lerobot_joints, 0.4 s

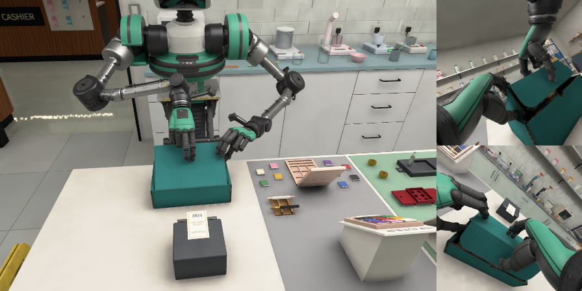R joints 66 29 -72 114 21 -88 72, 507 -8 980, 21 1 -98, 98 3 21, 59, tips 15 11 125, 24 84 125, 6 84 125, -10 41 63, -21 39 57. L joints 17 52 -37 111 44 6 10, 522 96 968, 59 -58 -56, -49 29 -82, 41, tips 15 -18 125, 23 -75 125, 6 -75 125, -10 -41 66, -21 -39 59. Torso joints 290. Base. Camera 1266 3 1485, -84 9 -54, 10 99 0
{"right_j1.pos": 65.8, "right_j2.pos": 29.0, "right_j3.pos": -71.9, "right_j4.pos": 113.6, "right_j5.pos": 21.0, "right_j6.pos": -88.3, "right_j7.pos": 71.8, "right_grip.pos": 61, "right_thumb_x.pos": 14.6, "right_thumb_y.pos": 10.6, "right_thumb_z.pos": 124.7, "right_index_x.pos": 23.5, "right_index_y.pos": 84.2, "right_index_z.pos": 125.4, "right_middle_x.pos": 6.1, "right_middle_y.pos": 84.2, "right_middle_z.pos": 125.1, "right_ring_x.pos": -9.7, "right_ring_y.pos": 40.6, "right_ring_z.pos": 63.3, "right_little_x.pos": -21.3, "right_little_y.pos": 39.4, "right_little_z.pos": 57.2, "left_j1.pos": 17.3, "left_j2.pos": 52.0, "left_j3.pos": -37.4, "left_j4.pos": 111.1, "left_j5.pos": 44.5, "left_j6.pos": 6.2, "left_j7.pos": 10.3, "left_grip.pos": 43, "left_thumb_x.pos": 14.9, "left_thumb_y.pos": -18.3, "left_thumb_z.pos": 124.9, "left_index_x.pos": 23.2, "left_index_y.pos": -74.9, "left_index_z.pos": 124.8, "left_middle_x.pos": 5.9, "left_middle_y.pos": -74.6, "left_middle_z.pos": 125.0, "left_ring_x.pos": -9.6, "left_ring_y.pos": -40.7, "left_ring_z.pos": 65.6, "left_little_x.pos": -20.9, "left_little_y.pos": -39.3, "left_little_z.pos": 59.2, "t1.pos": 289.5, "forward.pos": 0.0, "left.pos": 0.0, "turn_left.pos": 0.0}

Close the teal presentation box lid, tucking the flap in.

{"right_j1.pos": 65.5, "right_j2.pos": 29.1, "right_j3.pos": -72.4, "right_j4.pos": 113.5, "right_j5.pos": 19.6, "right_j6.pos": -87.6, "right_j7.pos": 72.2, "right_grip.pos": 42, "right_thumb_x.pos": 16.6, "right_thumb_y.pos": 18.8, "right_thumb_z.pos": 123.7, "right_index_x.pos": 23.5, "right_index_y.pos": 81.8, "right_index_z.pos": 125.5, "right_middle_x.pos": 6.1, "right_middle_y.pos": 81.1, "right_middle_z.pos": 125.2, "right_ring_x.pos": -9.8, "right_ring_y.pos": 40.7, "right_ring_z.pos": 63.7, "right_little_x.pos": -21.2, "right_little_y.pos": 39.4, "right_little_z.pos": 57.2, "left_j1.pos": 17.3, "left_j2.pos": 51.9, "left_j3.pos": -37.3, "left_j4.pos": 111.1, "left_j5.pos": 44.5, "left_j6.pos": 6.1, "left_j7.pos": 10.3, "left_grip.pos": 42, "left_thumb_x.pos": 17.8, "left_thumb_y.pos": -18.9, "left_thumb_z.pos": 125.0, "left_index_x.pos": 23.3, "left_index_y.pos": -74.7, "left_index_z.pos": 124.8, "left_middle_x.pos": 5.9, "left_middle_y.pos": -74.0, "left_middle_z.pos": 124.9, "left_ring_x.pos": -9.7, "left_ring_y.pos": -40.6, "left_ring_z.pos": 65.7, "left_little_x.pos": -20.7, "left_little_y.pos": -39.3, "left_little_z.pos": 59.3, "t1.pos": 289.4, "forward.pos": 0.0, "left.pos": -0.1, "turn_left.pos": 0.0}
